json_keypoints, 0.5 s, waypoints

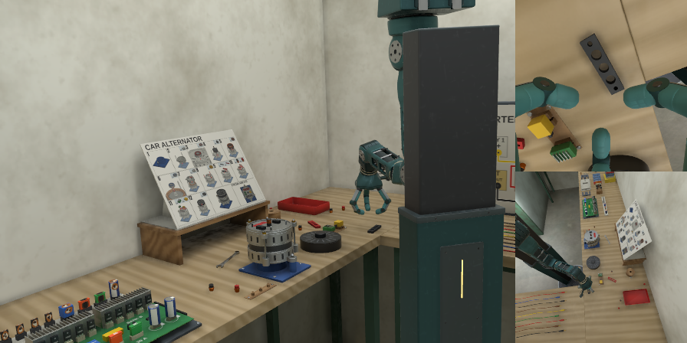R 379 18 64, -1 0 -100, -97 23 1, 46, tips 0 -31 137, 27 16 137, -27 15 137. Base. Camera -1273 674 552, 97 -16 -18, -17 -98 -6
{"arm": {"points": [379.9, 17.8, 184.5, 411.1, 10.5, 64.3, 347.2, 25.8, 64.7], "thumb": [0.0, -31.2, 136.7], "index": [27.1, 15.6, 137.0], "middle": [-26.8, 15.5, 136.7]}, "base": [0.0, 0.0, 0.000]}

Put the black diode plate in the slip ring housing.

{"arm": {"points": [383.6, 1.4, 177.1, 415.0, -6.6, 57.0, 351.4, 9.8, 57.2], "thumb": [0.0, -31.1, 136.7], "index": [27.1, 15.7, 136.9], "middle": [-26.9, 15.7, 136.9]}}
